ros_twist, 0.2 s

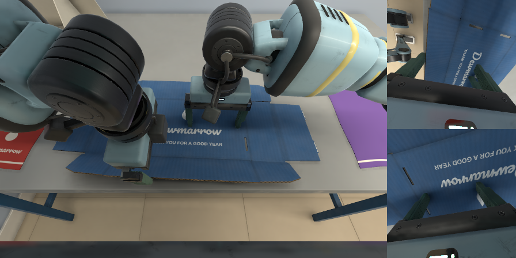R 485 -50 15, 1 0 -100, 4 100 0, 105. L 390 85 56, 17 -1 -99, 98 -3 17, 110. Base. Head 0 56. Camera 229 0 364, 56 0 -83, 0 -100 0

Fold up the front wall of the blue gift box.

right_twist: {linear: {x: 0.000, y: 0.000, z: 0.000}, angular: {x: 0.00, y: 0.00, z: 0.00}}
right_gripper: {position: 0.105}
left_twist: {linear: {x: 0.034, y: 0.000, z: 0.037}, angular: {x: 0.00, y: 0.00, z: 0.00}}
left_gripper: {position: 0.110}
cmd_vel: {linear: {x: 0.000, y: 0.000}, angular: {z: 0.00}}
head: {pan: 0.00, tilt: 0.00}
